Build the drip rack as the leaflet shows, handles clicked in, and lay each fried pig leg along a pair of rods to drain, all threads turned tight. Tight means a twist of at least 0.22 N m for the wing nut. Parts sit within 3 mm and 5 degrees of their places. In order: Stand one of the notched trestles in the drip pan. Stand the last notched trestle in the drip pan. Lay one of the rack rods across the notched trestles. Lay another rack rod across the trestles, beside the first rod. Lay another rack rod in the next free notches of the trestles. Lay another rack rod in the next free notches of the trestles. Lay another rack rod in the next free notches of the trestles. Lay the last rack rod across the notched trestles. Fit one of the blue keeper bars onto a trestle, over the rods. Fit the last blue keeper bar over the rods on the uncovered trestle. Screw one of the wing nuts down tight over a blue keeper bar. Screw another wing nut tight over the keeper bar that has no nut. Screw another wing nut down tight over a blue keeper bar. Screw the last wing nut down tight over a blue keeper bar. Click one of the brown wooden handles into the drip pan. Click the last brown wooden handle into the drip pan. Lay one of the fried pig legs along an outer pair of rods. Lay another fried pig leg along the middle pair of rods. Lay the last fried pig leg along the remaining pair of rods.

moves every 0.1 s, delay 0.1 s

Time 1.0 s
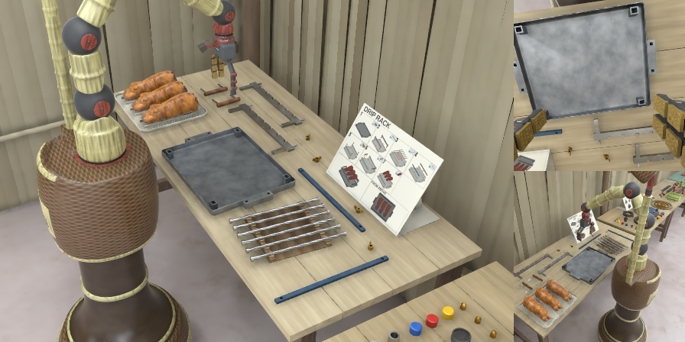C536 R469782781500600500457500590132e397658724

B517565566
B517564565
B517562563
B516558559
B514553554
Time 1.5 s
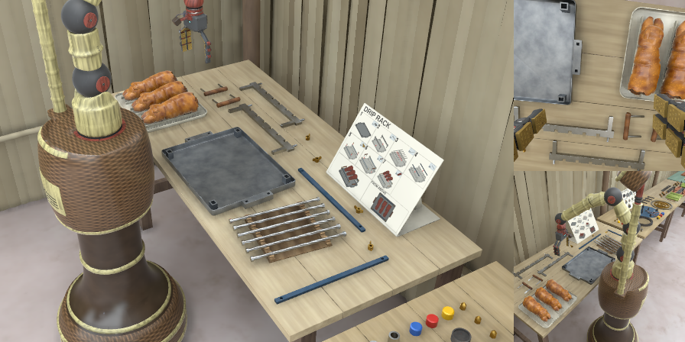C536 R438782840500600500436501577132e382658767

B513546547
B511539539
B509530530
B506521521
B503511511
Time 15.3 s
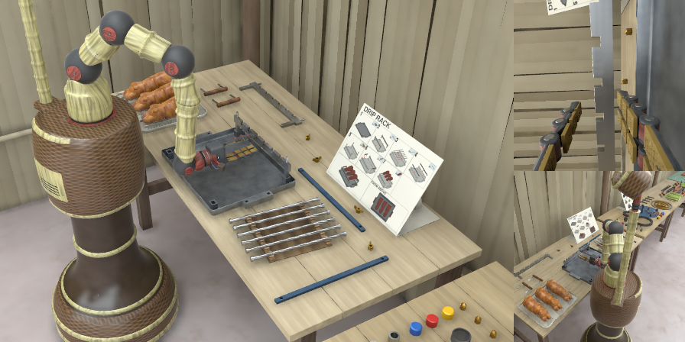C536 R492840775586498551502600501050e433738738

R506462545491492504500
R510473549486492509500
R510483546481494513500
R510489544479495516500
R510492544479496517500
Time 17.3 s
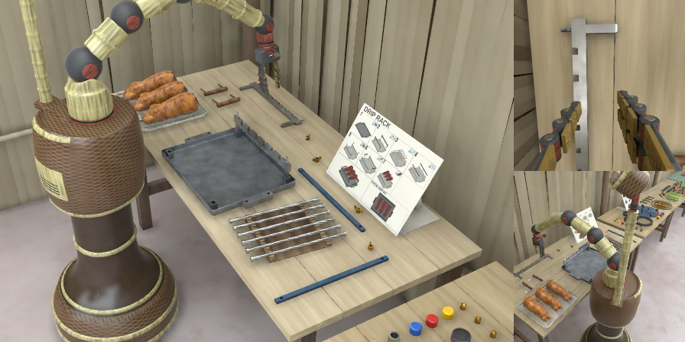C536 R515833871509600499414507449050e432711822

R508520531502501504500
R507523527
R504522518502499498500
R502520510
R501511503
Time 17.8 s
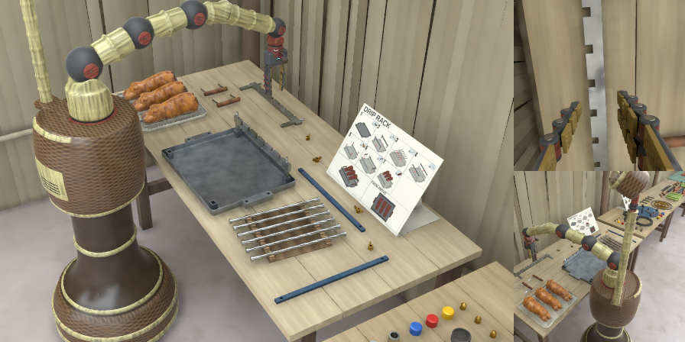C536 R519844888500600499412500452050e438738830

hold
hold
hold
hold
R498499499
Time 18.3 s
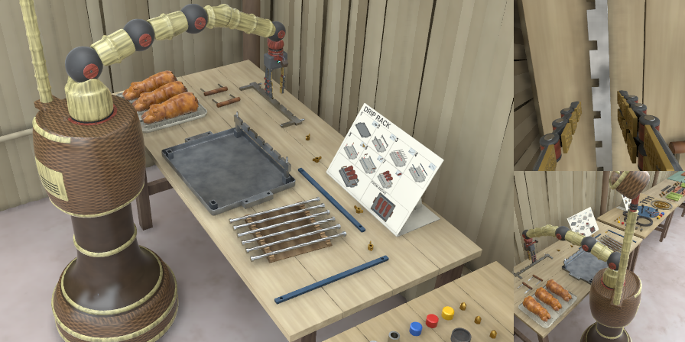C536 R520848889501600500412501452050e438742831

hold
R497499499
hold
hold
hold
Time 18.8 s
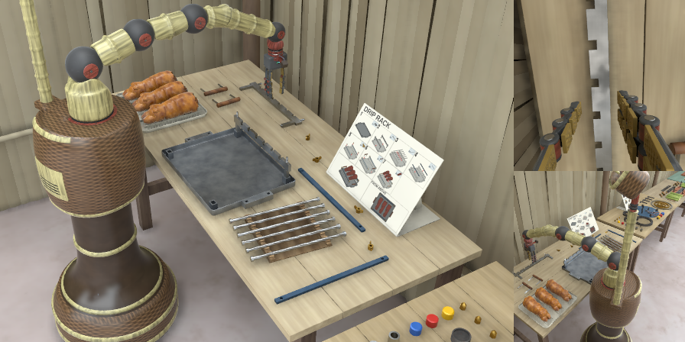C536 R520848889502600500412501452050e438741831

R497511498500499500494
R496523498
R496527499
R498520500
R498510499
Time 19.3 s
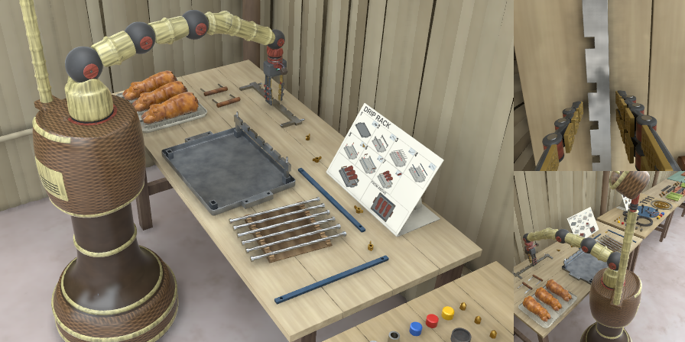C536 R519858889501600500413501451043e439748831

hold
hold
hold
hold
R498499499500500500475
hold
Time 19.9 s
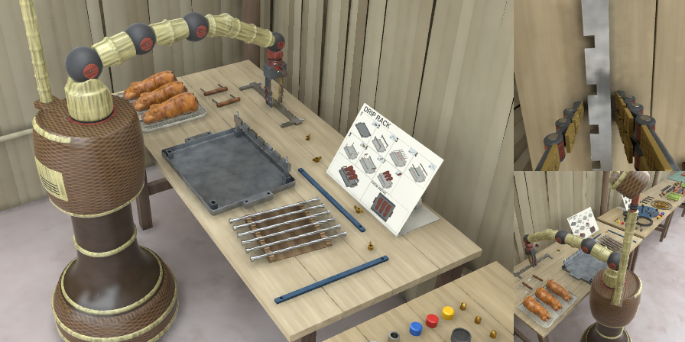C536 R519859889501600500413501451044e439750831

hold
hold
hold
hold
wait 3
R498499499
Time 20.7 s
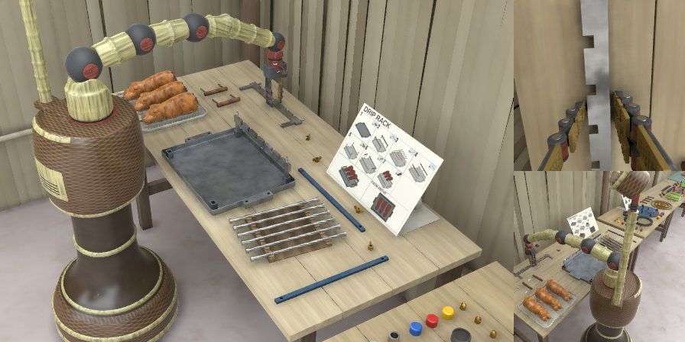C536 R519859888501600500413501451034e439751831

hold
hold
hold
hold
R497491499
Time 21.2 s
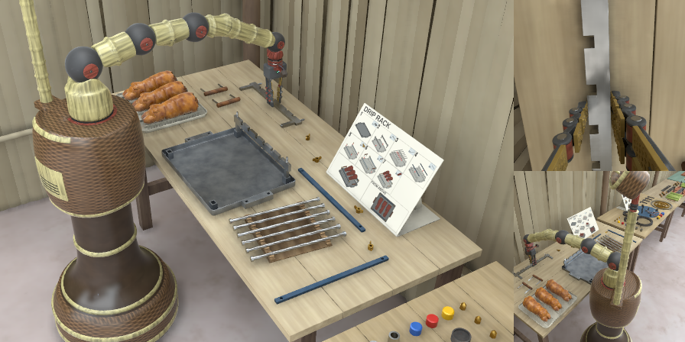C536 R519859888501600500413501451030e439750831

R496476499501500499500
R490460500502501499500
R479451499504502500500
R468455498506504501500
R464464498509506500500
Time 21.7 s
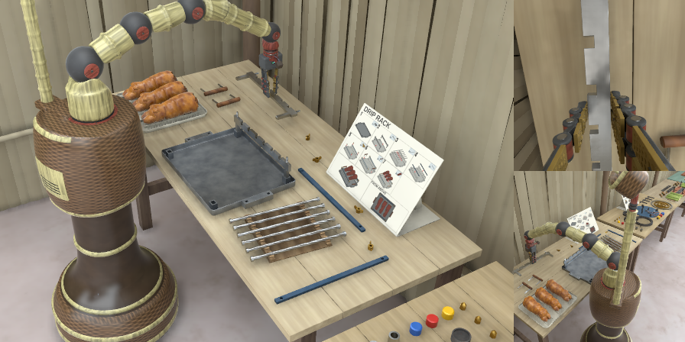C536 R513845888502600505412504453029e436731829

R462471499511508499500
R458476499512511498500
R455476499512513496500
R450478498511514494500
R444478497511515492500
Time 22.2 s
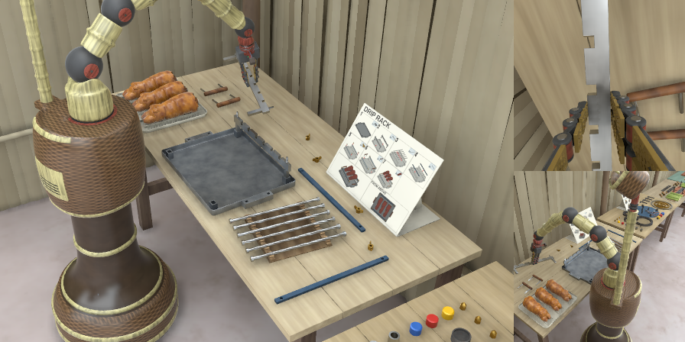C536 R490832887511596527405518475029e422699821

R444481497509514490500
R447483497506512490500
R449485498505510489500
R446487497504509487500
R442489495503508485500
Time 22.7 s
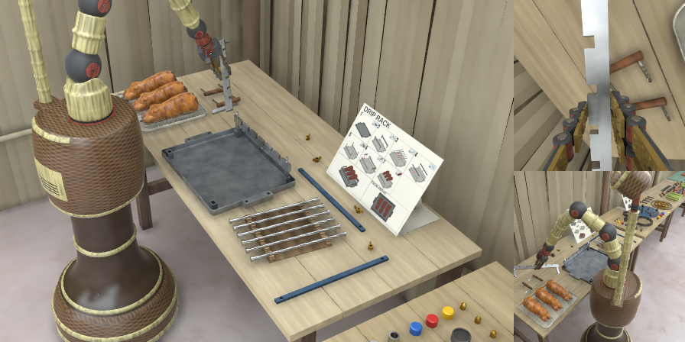C536 R461824885538585535408539504029e397679817

R441489494502507482500
R441489494501505480500
R441490494499502479500
R442491496498500478500
R443493496498498476500
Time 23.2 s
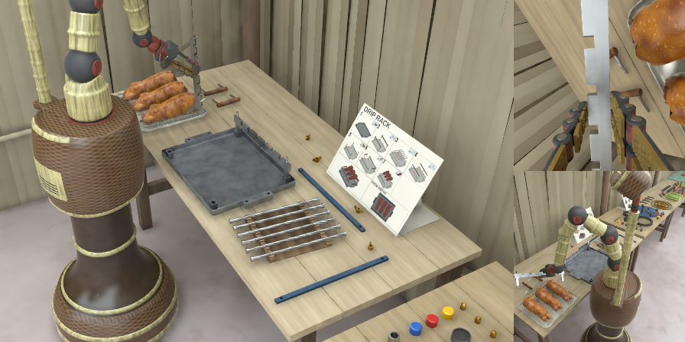C536 R428819882569564533429569514029e373674828

R444494497497496474500
R446495497497495474500
R449495497497495474500
R452496497497494474500
R452498497498493475500
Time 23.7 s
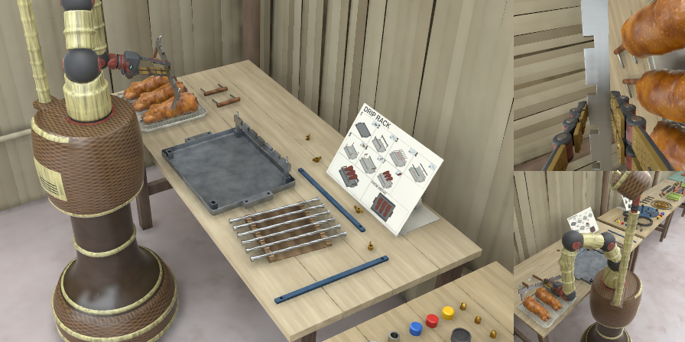C536 R398816880589527536469595506029e341692847

R451500497498492478500
R453502497498491482500
R461507497498491489500
R474508498498492494500
R489504499
